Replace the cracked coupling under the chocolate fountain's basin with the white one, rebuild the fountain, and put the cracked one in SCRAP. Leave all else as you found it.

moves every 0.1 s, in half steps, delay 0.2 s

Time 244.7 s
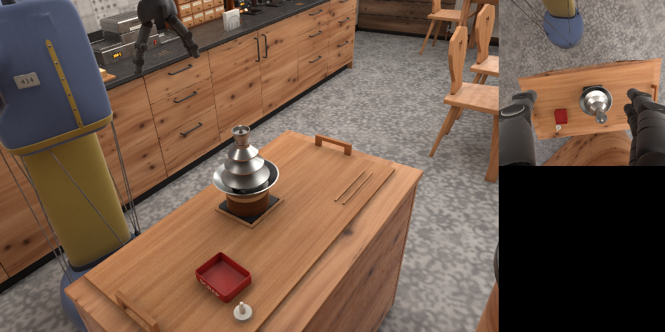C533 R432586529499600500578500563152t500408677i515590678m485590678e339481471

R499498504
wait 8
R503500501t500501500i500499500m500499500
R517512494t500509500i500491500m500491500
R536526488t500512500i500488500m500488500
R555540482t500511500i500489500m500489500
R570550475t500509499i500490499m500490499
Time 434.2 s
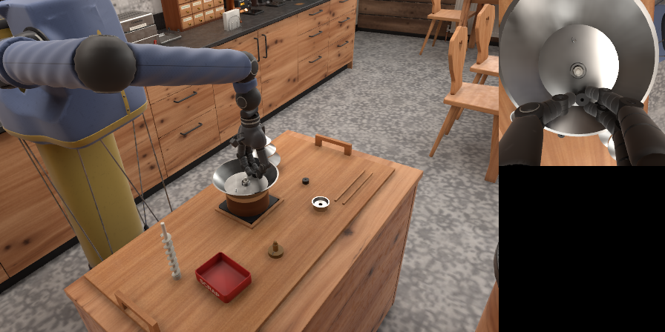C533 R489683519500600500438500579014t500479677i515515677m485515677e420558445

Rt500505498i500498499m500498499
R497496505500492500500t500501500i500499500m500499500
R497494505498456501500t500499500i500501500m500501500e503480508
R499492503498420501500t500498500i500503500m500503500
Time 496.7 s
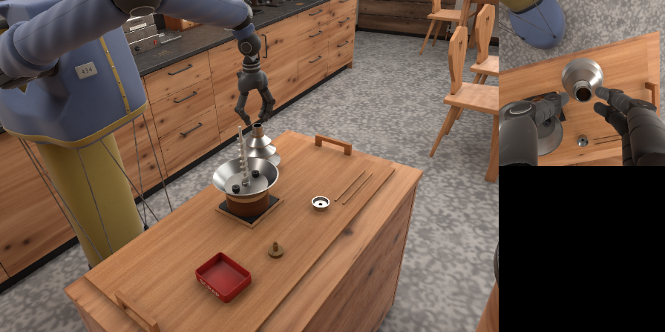C533 R492658565500600500584500555044t500466677i515532678m485533678e434529482

R498532501m500495500
R496520501499500498500t500505500i500494500
R497508503t500505500i500494500m500495500
Rt500505500i500494500m500495500
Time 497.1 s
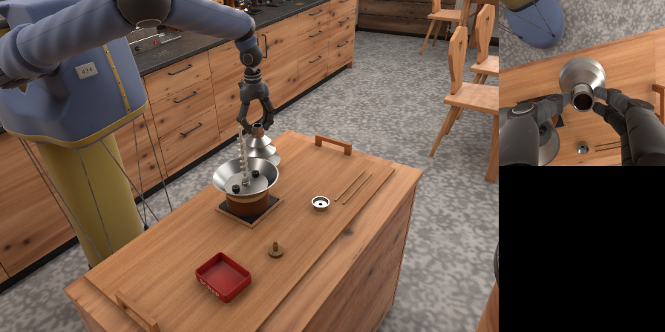C533 R492667565500600500584500555036t500470677i515529678m485529678e437535482

R501498502t500505500i500494500m500495500
Rt500501500i500498500m500499500
Rt500510496i500493497m500494498
Rt500519492i500486494m500487495
Rt500525489i500481492m500482493
Rt500523490
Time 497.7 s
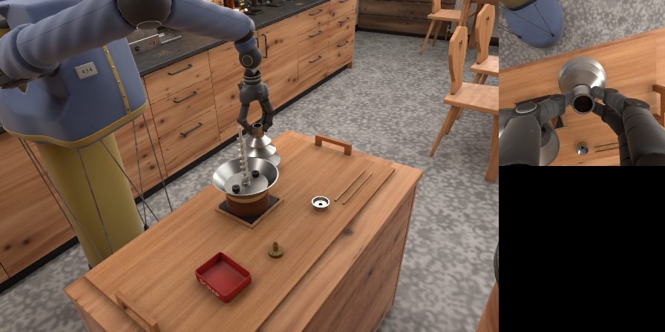C533 R492667565500600500584500555029t500474677i515524679m485526678e437536482

Ri500481493m500482494
Rt500523491
hold
R499496503
R499486503
R499474503e495482504
R499456503e491470503
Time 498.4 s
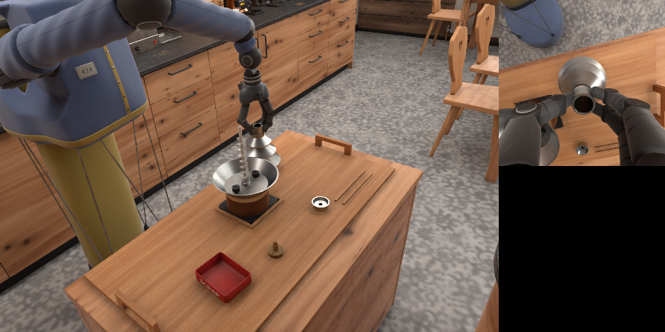C533 R492668565501600500584499555026t500476676i515524678m485525678e437536482

R497442503e487466500
R497422503e483458499
R499412503e481456500
R499408503e479452501
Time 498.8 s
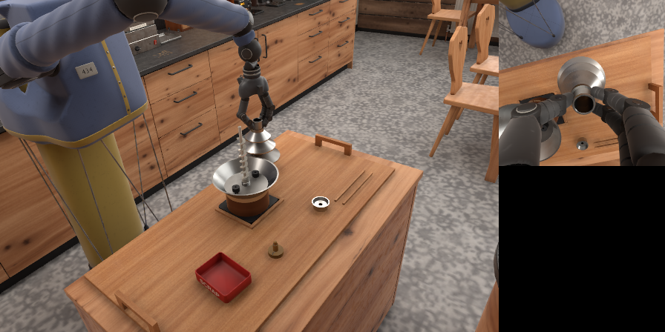C533 R492660565500600500584500555026t500476676i515524678m485525678e435531482

R498408501e478452503
R497400497e473446501
R495396491e468444498
R494392483e462442494
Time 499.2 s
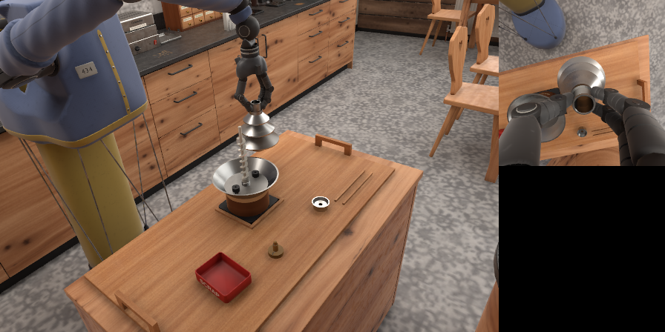C533 R492642565501600500584500555026t500476676i515524678m485525678e430520482

R492394471e458446489
R491398459e455448479
R487406449e451446478
R487412441e435428488
